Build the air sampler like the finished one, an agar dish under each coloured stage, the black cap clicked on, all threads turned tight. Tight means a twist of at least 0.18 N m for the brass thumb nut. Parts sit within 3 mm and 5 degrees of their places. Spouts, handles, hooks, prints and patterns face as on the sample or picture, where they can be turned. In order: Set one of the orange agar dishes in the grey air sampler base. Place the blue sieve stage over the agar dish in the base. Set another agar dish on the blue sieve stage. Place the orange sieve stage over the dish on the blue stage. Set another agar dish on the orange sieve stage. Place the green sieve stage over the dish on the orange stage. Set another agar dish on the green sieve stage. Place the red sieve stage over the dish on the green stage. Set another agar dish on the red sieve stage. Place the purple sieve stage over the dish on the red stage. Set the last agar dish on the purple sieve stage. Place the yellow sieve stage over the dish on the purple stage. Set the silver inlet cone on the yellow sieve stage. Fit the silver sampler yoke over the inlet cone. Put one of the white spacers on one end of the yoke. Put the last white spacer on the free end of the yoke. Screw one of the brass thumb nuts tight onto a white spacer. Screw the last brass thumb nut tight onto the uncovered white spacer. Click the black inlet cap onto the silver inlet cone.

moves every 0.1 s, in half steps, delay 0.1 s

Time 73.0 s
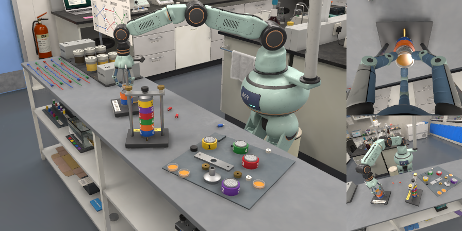C526 R438667676501600500476500403035t500476646i523513646m478513646e523585678

hold
hold
hold
R500512500i489495496m509494496
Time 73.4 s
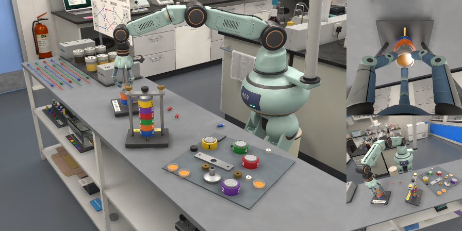C526 R438667676500600500476500403035t500476646i523512646m478514646e523586678

R500524500
R500524500
R500518500
R500512500
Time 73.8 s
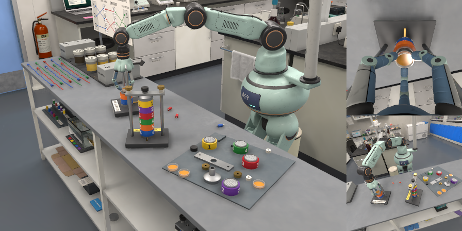C526 R438672676500600500475500403035t500476646i523513646m478513646e522588678

R500510500
R500506500
hold
hold
R500502500t500504498i495497498m505497498
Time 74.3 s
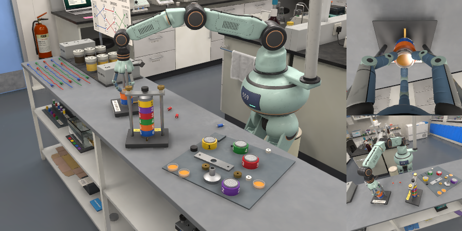C526 R438673676500600500475500403035t500476646i522513646m478513646e522588678

Rt500501500i500500501m501500500
Rt500498500i502501500m498501500
Rt500496500i504502500m497502500
R500500500t500494500i505503500m495503500
Rt500494500
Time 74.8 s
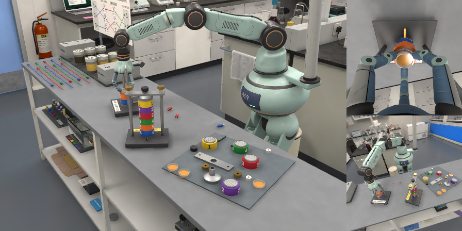C526 R438673676500600500475500403041t500472646i525514646m475515646e522588678

Rt500497500i502501500m498501500
hold
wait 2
R500498500t500498500i502501500m498501500
R500496500
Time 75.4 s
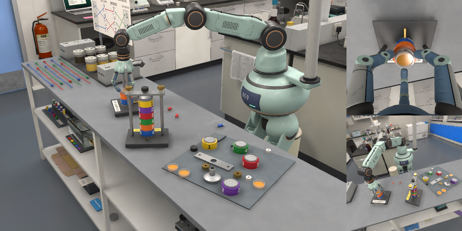C526 R438673676500600500475500403049t500468647i528516646m472516646e522588678

R500490500
R503482500
R511478500
R525478499500504500500
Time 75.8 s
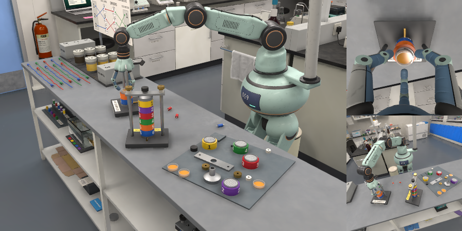C526 R439670676500600500475500403052t500466647i530517646m470517646e522587678

R548478498500508500500
R571472497500510500500
R590468491500510500500
R600472483499510499500
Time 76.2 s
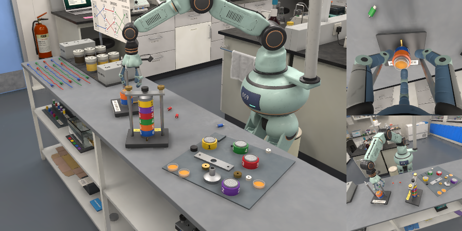C526 R453664675499600500469500405052t500466647i530517646m470517646e532564677

R604478471500510497500
R599486458500510497500
R593494444t500490500i508505500m492505500
R584504430
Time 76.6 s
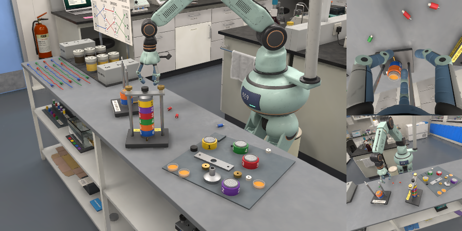C526 R475661666499600500463500407056t500464647i531518647m469518646e546548673

R576510421m493504500
R572514414
R570514415i502501500
R572514417
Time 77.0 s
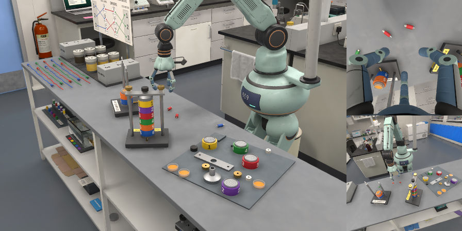C526 R491663648500600500463500407071t500456647i537522646m462522646e553542664

R572512419
R576512421499502499500
R575510419
R576510418
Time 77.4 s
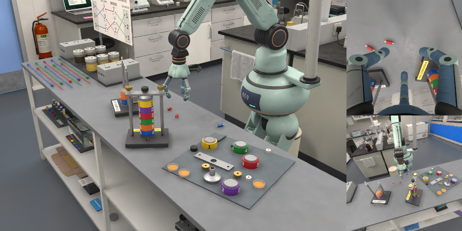C526 R506666633500600500462500408071t500456647i538522646m462522646e558540658

R576512418
R572514419
R572514419499502499500
R576514418
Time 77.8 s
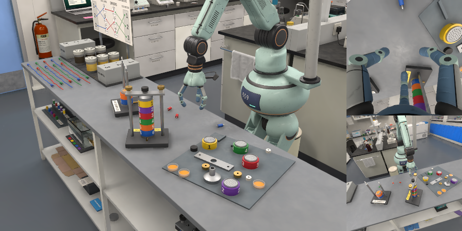C526 R522668614500600501462500408072t500456647i538522646m462522646e565539650

R575514419
R575516419
R573522421499502499500
R572530422
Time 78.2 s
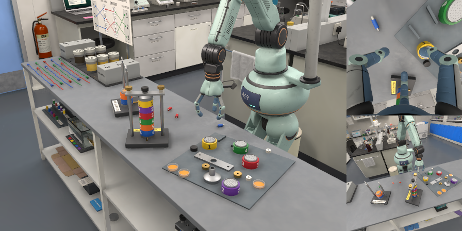C526 R540672595500600501460500408072t500456647i538522646m462522646e572542637

R572536422
R572536422
R567536428
R558534437499502499500
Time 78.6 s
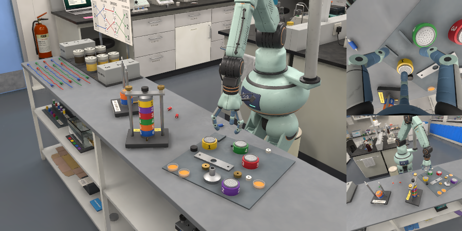C526 R556680578500600501460501408072t500456647i538522646m462522646e577548625

R545528452
R531522466
R519514482
hold
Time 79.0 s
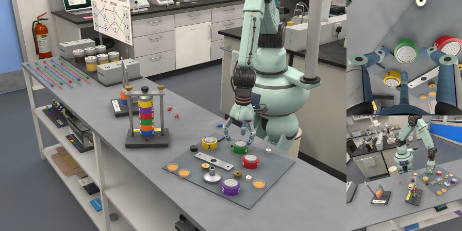C526 R563685570500600501459500409072t500456647i538522646m462522646e580553618

hold
hold
R500522500500498500500
R500540500500496500500
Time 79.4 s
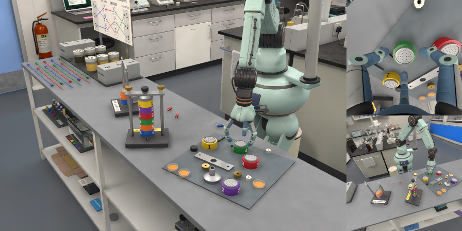C526 R563687570500600500460500408072t500456647i538522646m462522646e580554617

R499538499
R499528501t500505500i496498500m504497500
R500516500
R500508500t500505500i496498500
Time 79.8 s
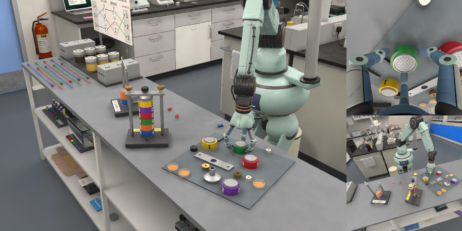C526 R563694570500600500461500408066t500460647i536521647m465520646e579559615

Rt500505500i496498500m504498500
R500502500t500505500i496497500m504498500
Rt500505500i496497500m504498500
Rt500501500i499500500m501500500
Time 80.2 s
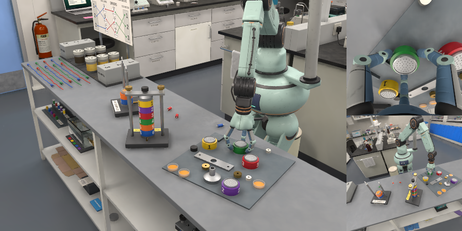C526 R563694570500600500461500408057t500465647i532519647m468519647e579559614

Rt500504499i494497499m506497499
R500500500t500509498i489493497m511493497
Rt500512496i485491495m515491495
hold
R500498500
R497484503m513492496
R492470509
R480458522
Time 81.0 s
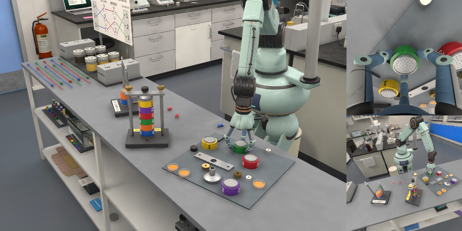C526 R563692570500600500461500408055t500466646i531519646m469518646e579557616

R467450535
R452448551
R442452566500498500500
R434458575
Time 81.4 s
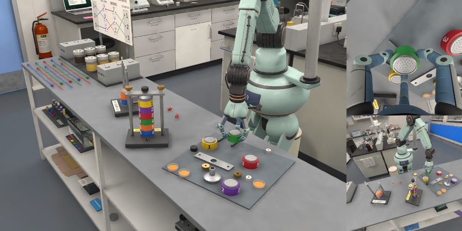C526 R554682579500600500461500408055t500466646i531519646m469518646e575547627

R431464575
R431470575501500501500
R428476578
R427482579
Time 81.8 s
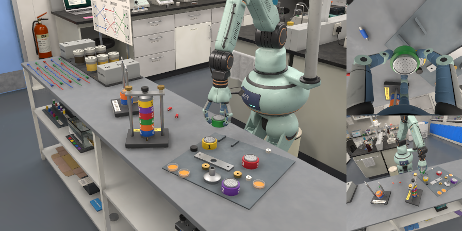C526 R539674596500600499462499408055t500466646i531519646m469518646e570542639

R427484579
R428484578
R428482578501502501500
R428484578
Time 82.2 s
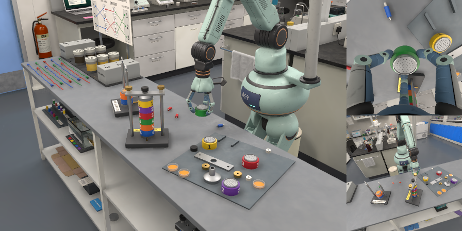C526 R524671613500600499462499408055t500466646i531519646m469518646e564540649

R427484579
R427486579
R428486578501502501500
R428486578
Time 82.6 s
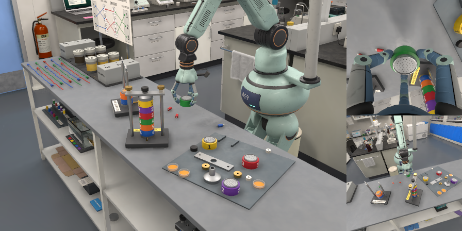C526 R508668631500600499461499408055t500466646i531519646m469518646e558540658

R427486576
R425486578501502501500
R428486578
R428484581501504501500t500510497i487491495
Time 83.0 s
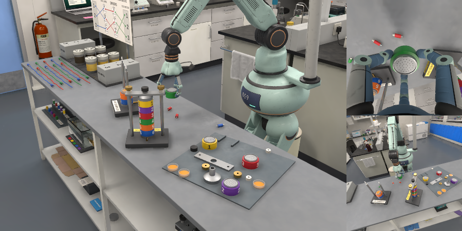C526 R492665648500600499460499408055t500466646i531519646m469518646e552543665

R431484580501504501500
R428486578
R421490571
R412494560501496501500
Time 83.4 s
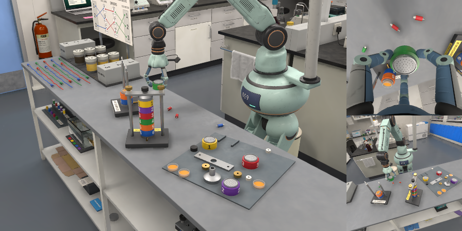C526 R476661665500600499458499409055t500465646i531518646m469517646e544549673

R406500546501492501500
R401504534501486501500
R400508522500484500500
R409510513501484501500
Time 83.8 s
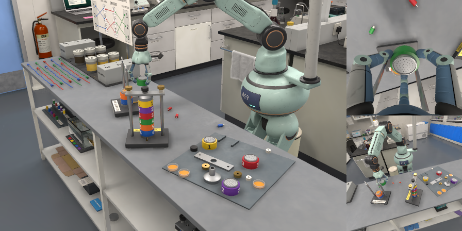C526 R455662674501600500466500406055t500465646i531518646m469517646e531565677

R420510507501484501500
R442508504500488503500
R462508500500494503500
R482504499500498503500
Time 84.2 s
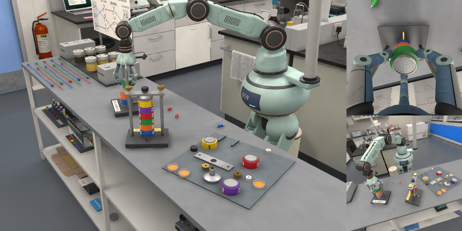C526 R440664676501600500475500403055t500465646i531518646m469517646e523583678

hold
hold
R500498500
R500500500
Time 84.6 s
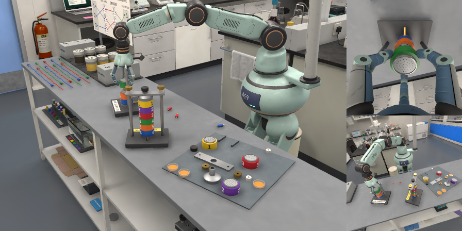C526 R438664676500600500476500403055t500465646i531518646m469517646e523584678

R500512500500498500500
R500526500
R499528499
R500524500
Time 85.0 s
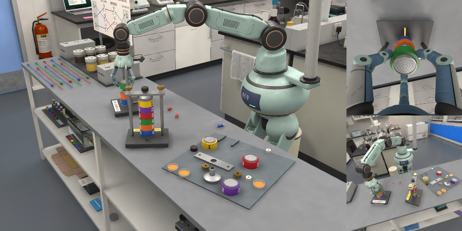C526 R438668676500600500476500403055t500465646i531518646m469517646e522586678

R501518499i488491496m514493495
R500514500
R500512500
R500510500
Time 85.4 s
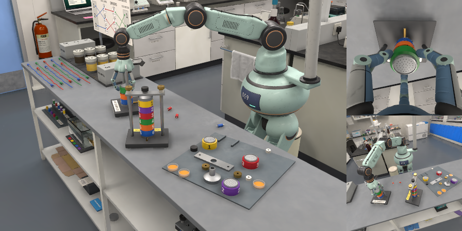C526 R438672676500600500476500403055t500465646i532517646m470518646e522588678

hold
hold
hold
Rt500508498i490494497m509494497
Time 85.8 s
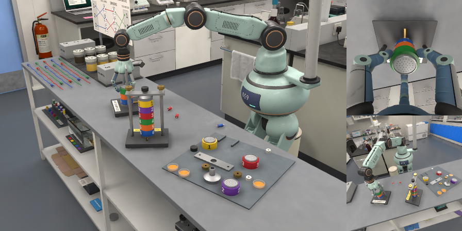C526 R438673676500600500476500403055t500465646i532517646m470518646e522588678

Rt500503499i496498499m503498499
Rt500499500i501500500m499501500
Rt500497500i503501500m498502500
Rt500495500i504502500m496502500
R500502500
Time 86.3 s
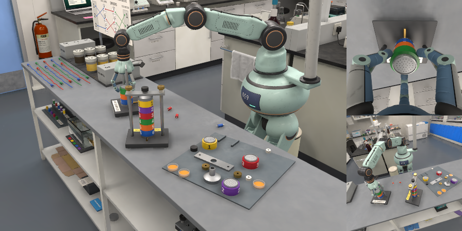C526 R438673676500600500476500403061t500462646i535519646m467519646e522588678

Rm497501500
Rt500498500
R500498500t500497500i502502500m497502500
R500496500
R500490500
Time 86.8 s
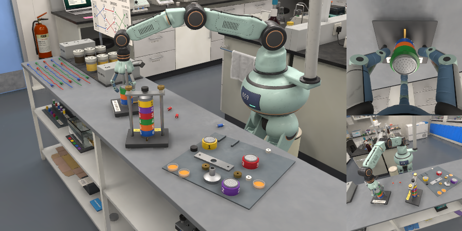C526 R438673676500600500476500403067t500458646i537520646m464521646e522588678

R500478500
R500462500m499500501
R504442493
R509426481500498500500
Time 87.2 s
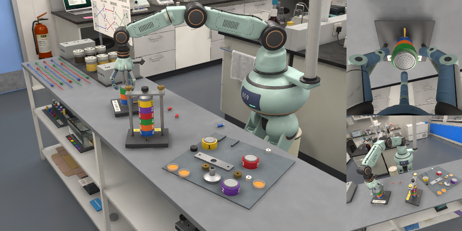C526 R438667675500600500476500403071t500457646i538521646m462522646e523583678

R518420465500496500500
R528424449500494500500
R536432432500494500500
R544440420499492499500
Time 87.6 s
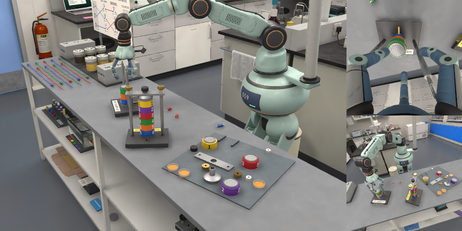C526 R443650667499600500480500402072t500457646i538521646m462522647e529570673

R548450413499492499500
R548458410501492499500
R549466409501492499500
R553468407499490499500
